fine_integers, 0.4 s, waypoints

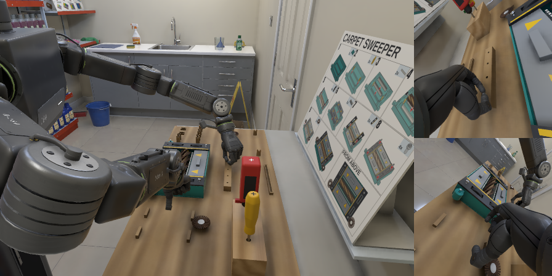R 410 -99 66, 0 0 -100, 33 94 0, 36, tips 12 6 94, 13 73 95, 5 37 62, -9 34 55, -18 33 50. L 624 123 30, 0 0 -100, -26 96 0, 0, tips 14 -29 90, 16 -46 91, 5 -36 59, -8 -34 53, -18 -33 48. Base. Camera 397 -694 548, 16 88 -44, 99 -17 1
41029,-9866,6582,-5212,-30972,15,3559,1208,642,9419,1287,7272,9526,506,3651,6185,-855,3400,5531,-1768,3309,4961,62389,12267,2977,4168,-31127,18,0,1443,-2909,9017,1554,-4638,9149,548,-3622,5950,-796,-3404,5262,-1808,-3271,4787,0,0,0

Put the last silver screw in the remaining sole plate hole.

41001,-9858,6599,-5212,-30974,5,3612,1218,681,9460,1289,7276,9522,508,3645,6113,-859,3399,5533,-1773,3305,4945,61182,12976,6779,4161,-31133,15,0,1452,-3132,8932,1556,-4430,9044,537,-3610,6019,-802,-3405,5328,-1792,-3273,4784,2,0,0
